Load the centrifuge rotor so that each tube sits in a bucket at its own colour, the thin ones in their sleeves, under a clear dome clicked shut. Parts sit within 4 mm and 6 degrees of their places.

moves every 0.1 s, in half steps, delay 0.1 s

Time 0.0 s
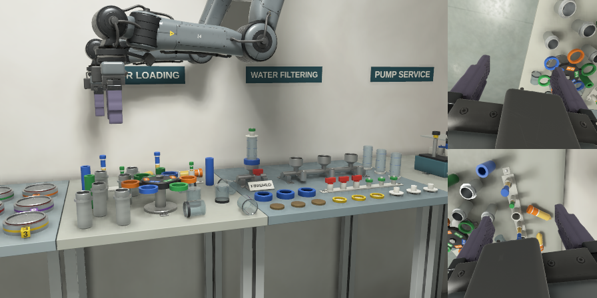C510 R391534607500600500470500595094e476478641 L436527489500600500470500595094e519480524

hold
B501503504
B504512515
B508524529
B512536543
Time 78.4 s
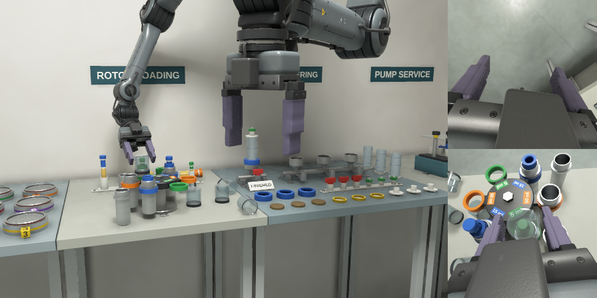C510 R438562558538558428411500454058e442445620 L513527394500600500428500569094e568480465

R497456481510498506497
R496470457519496512500
R494486439526494517500
R493496431529494518500
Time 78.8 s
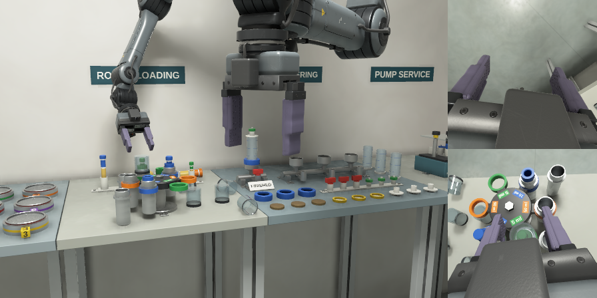C510 R437554551534569436412499452057e438437623 L512527395500600500428500569094e568480465

R494502433529494518500
R494502444526494517500e482512469
R495504453522496515500
R494504457521496513500
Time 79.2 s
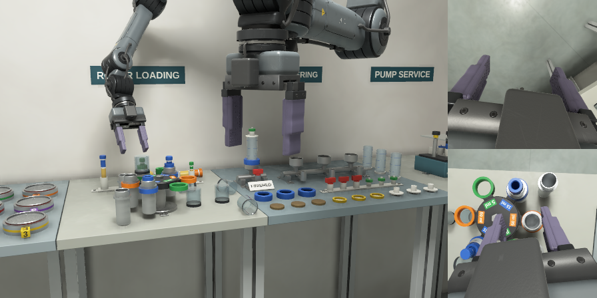C510 R435554537527584453415498448055e435440617 L512527394500600500428500569094e568480465

R495506453521496513500
R494510446524496516500
R494518439527494517500
R491528436531494519500
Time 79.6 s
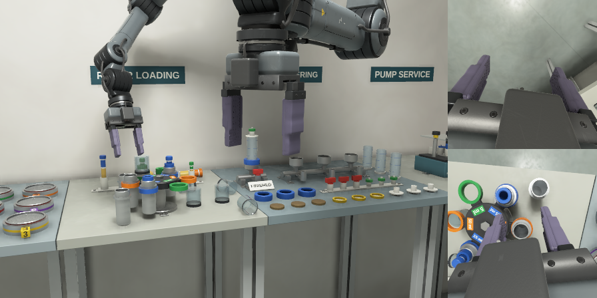C510 R434556526518594470417498445055e433448604 L512527395500600500428500569094e568480465

R491538442530494521500
R493552458530494521500
R494560476527494517500
R496552490519496512500
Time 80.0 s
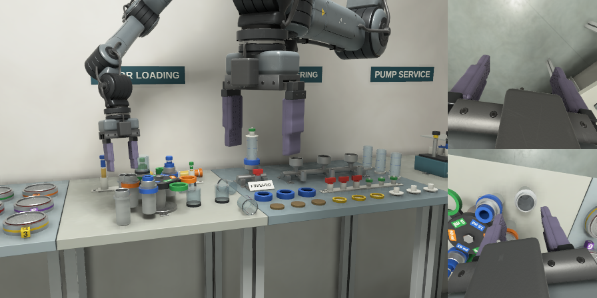C510 R432566515505600493420499440055e435459583 L512527394500600500428500569094e568480465

R498540499510498506500
R500522504505500504500
hold
R500500500
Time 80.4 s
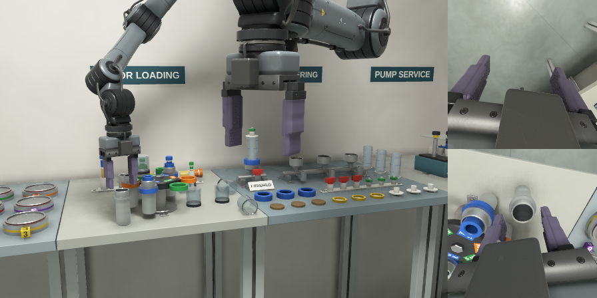C510 R432573515500600500421500439055e437462578 L512527395500600500428500569094e568480465

hold
R500504500
R501518498
R501530498500500500477
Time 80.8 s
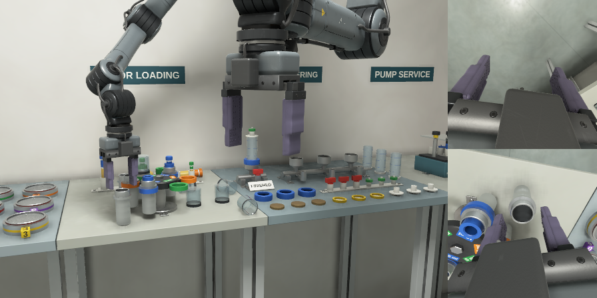C510 R432574514500600500421500439055e438462577 L512527395500600500428500569094e568480465

R501524498
R501512498
R500506500
R500502500
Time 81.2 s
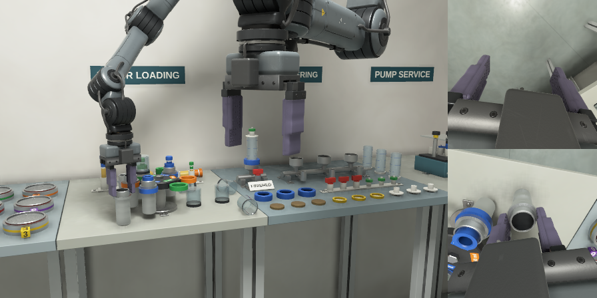C510 R432578514500600500421500439037e439463575 L512527395500600500428500569094e568480465

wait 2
R500502500500500500493
R500502500501500498504
hold
R500502500500500500500
hold
